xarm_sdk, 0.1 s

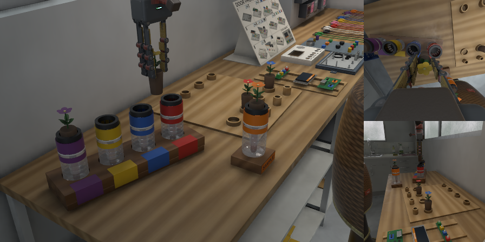R 511 426 267, -1 -1 -100, 15 -99 1, 39. Base. Camera -304 927 614, 72 -51 -47, -59 -81 -3
arm.set_servo_cartesian([511.2, 425.9, 267.3, 179.7, 0.4, 8.6])
arm.set_gripper_position(248)
base.move(0.0, 0.0, 0.0)

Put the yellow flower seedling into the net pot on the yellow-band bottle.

arm.set_servo_cartesian([512.0, 481.8, 272.2, 180.2, 0.0, 6.2])
arm.set_gripper_position(229)
base.move(-0.1, 0.1, 0.0)
